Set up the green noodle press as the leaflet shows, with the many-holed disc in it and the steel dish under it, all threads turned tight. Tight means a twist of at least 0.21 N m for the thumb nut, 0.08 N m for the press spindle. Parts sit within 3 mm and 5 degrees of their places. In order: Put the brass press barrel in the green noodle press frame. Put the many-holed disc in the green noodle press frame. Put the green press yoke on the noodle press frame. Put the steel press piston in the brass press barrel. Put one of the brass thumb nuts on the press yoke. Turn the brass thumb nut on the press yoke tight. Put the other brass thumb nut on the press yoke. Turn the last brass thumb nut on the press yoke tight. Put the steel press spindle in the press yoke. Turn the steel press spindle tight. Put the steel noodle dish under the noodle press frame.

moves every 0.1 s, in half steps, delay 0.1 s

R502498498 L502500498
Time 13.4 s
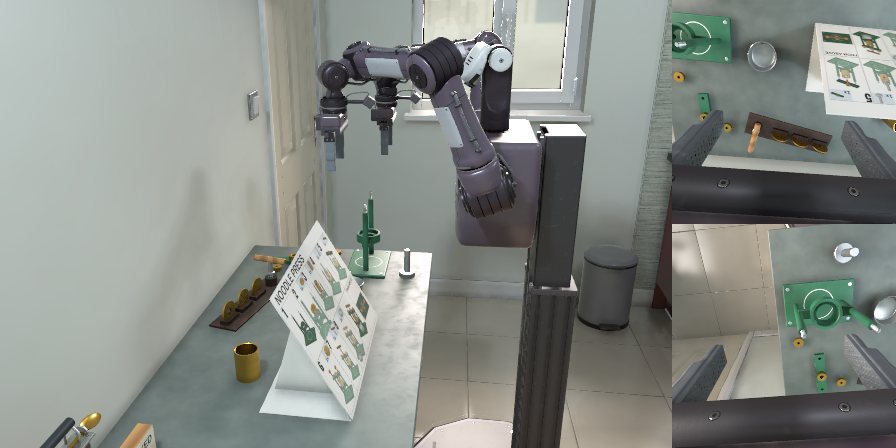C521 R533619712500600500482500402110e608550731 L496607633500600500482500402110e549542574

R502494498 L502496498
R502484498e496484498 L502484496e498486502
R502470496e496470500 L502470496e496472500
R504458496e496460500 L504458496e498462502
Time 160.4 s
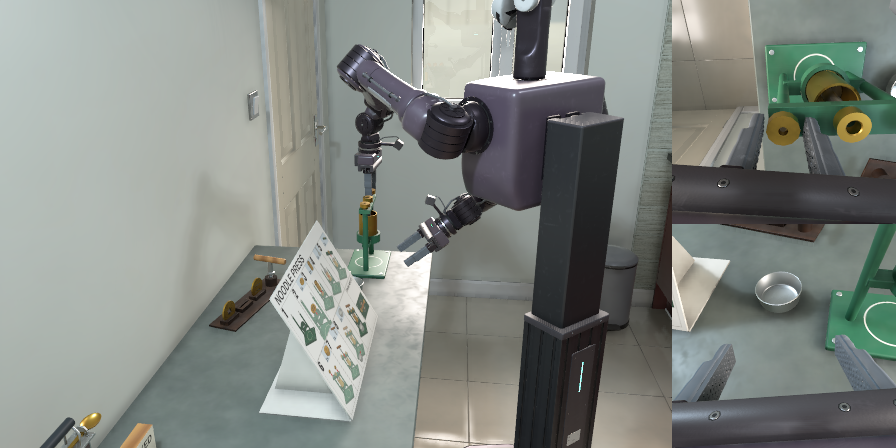C521 R540681652418557493491500600093e642606710 L520652706500600500471500404036e513549637

hold
hold
hold
L501500496500458500500
L501500496500414500500
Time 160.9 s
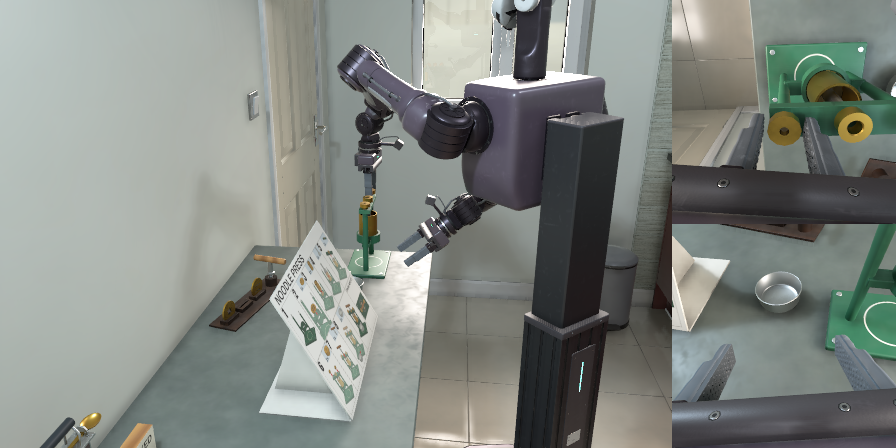C521 R540681652418557493491500600093e642606710 L521652706500600500483500401036e513550637

L501498498500400500500
L501498498500400500500
L500498497502398501500
L503500497500398500500
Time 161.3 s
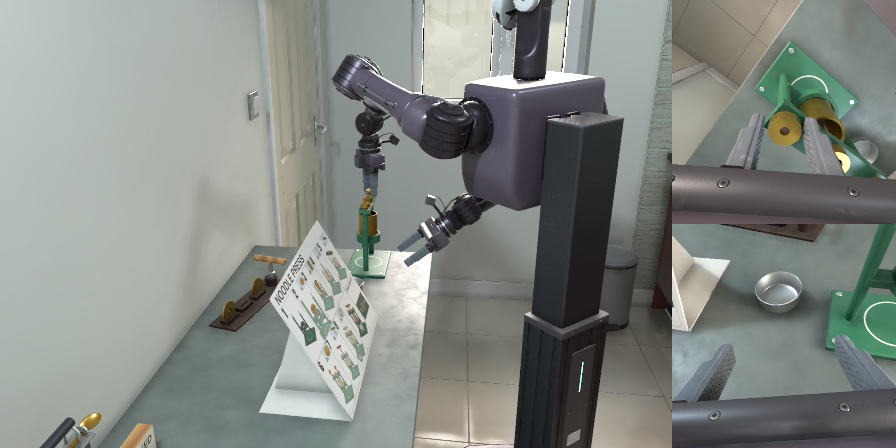C521 R540681652418557493491500600093e642606710 L520652706500600500557500418036e509556636

L503498497500400500500
L501498498500400500500
L501500498500398500500e499512502
L501500496500398500500
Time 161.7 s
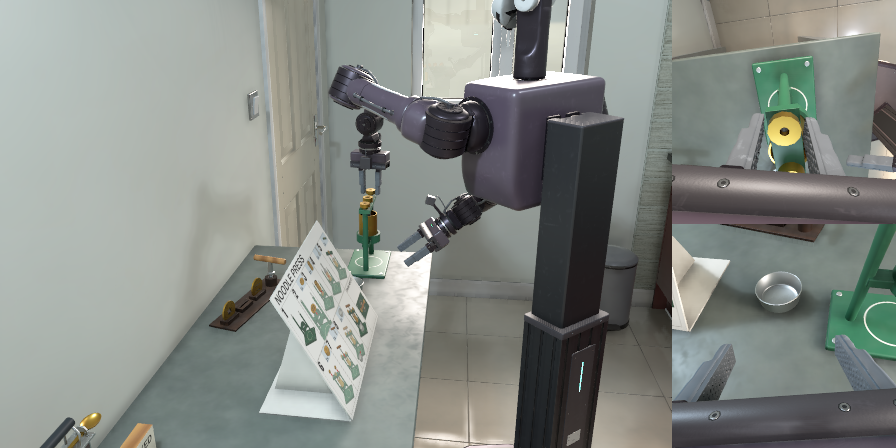C521 R540681652418557493491500600093e642606710 L520652706500600500598500481036e507560636

L503498497500398500500e505500504
L503498497500398500500
L501496498500400500500e505500504
L500500497500398500500e506496505
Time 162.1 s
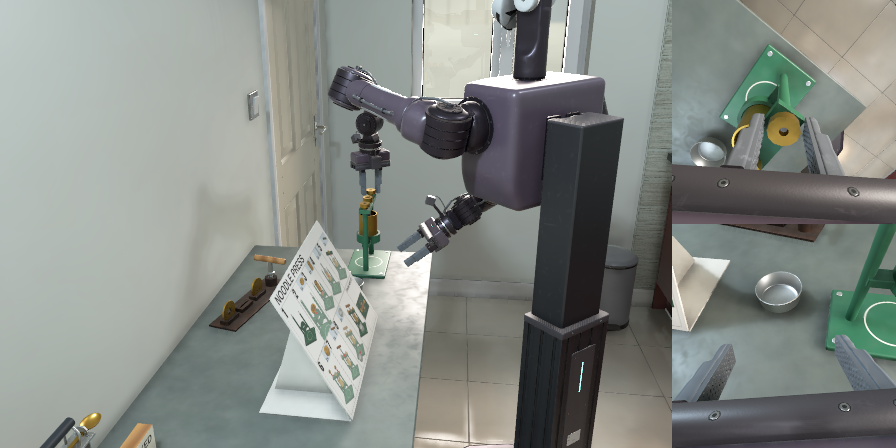C521 R540681652418557493491500600093e642606710 L520652706500600500584500554036e507561636

L501498498500398500500
L503498497500398500500e503506505
L501500496500398500500e505502504
L501498498500398500500e506500505
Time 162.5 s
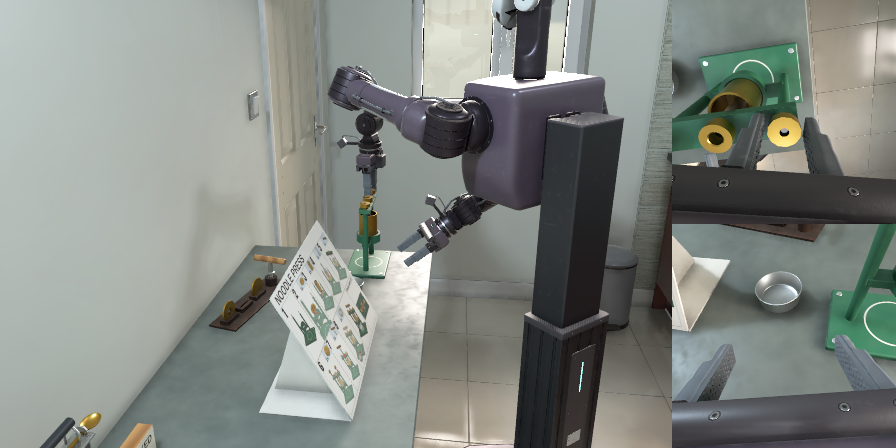C521 R540681652418557493491500600093e642606709 L520652706500600500521500598036e507560636

L501498496500398500500e505500504
L503498497500406500464e506498505
L503500497500436500500
L501498498500470500500
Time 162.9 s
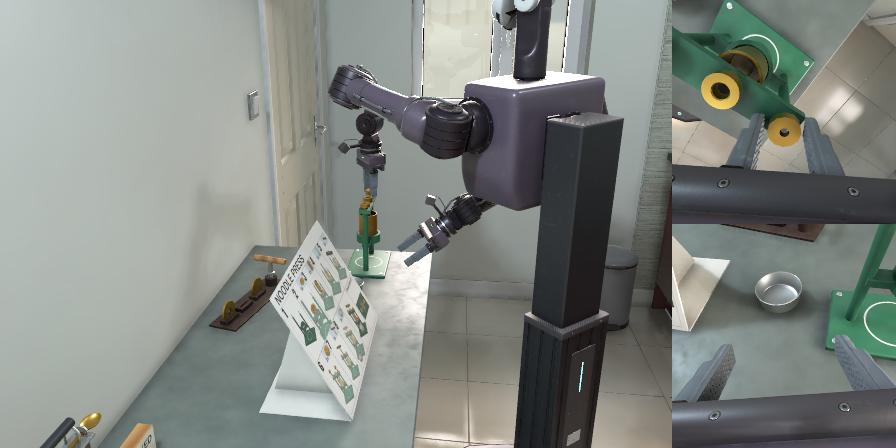C521 R540681652418557493491500600093e642606710 L521652706500600500458500591036e507560636

L500498497500496500500
L500498497500516500500
L500498497500552500500
L500498497500588500500
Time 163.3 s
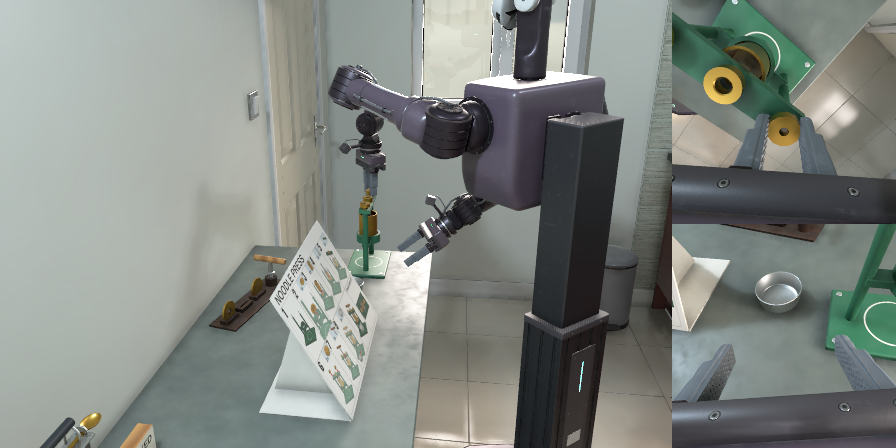C521 R540681652418557493491500600093e642606709 L521652706500600500471500596027e507560636

L500498497500606500500e518474507
L500498497500608500500
L500498497500606500500
L500498497502606501500e512486504
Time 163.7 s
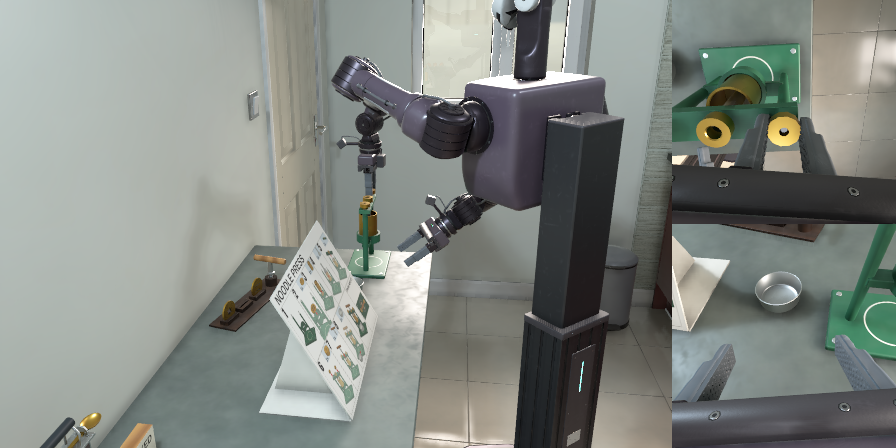C521 R540681652418557493491500600093e642606709 L521652706501600500549500587027e510554636

L500498497502608501500e511492506
L500498497502608501500e506498505
L500498497502608501500e502506504
L500498497502608501500e502506504
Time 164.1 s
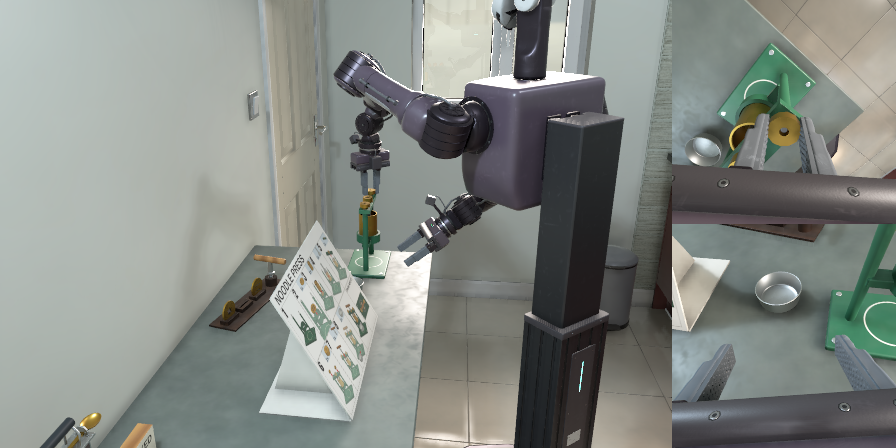C521 R540681652418557493491500600093e642606709 L521652706500600500597500523027e511553637

L500498497502606501500e502504504
L500498497502606501500e502504504
L500498497502608501500e502506504
L500498497502608501500
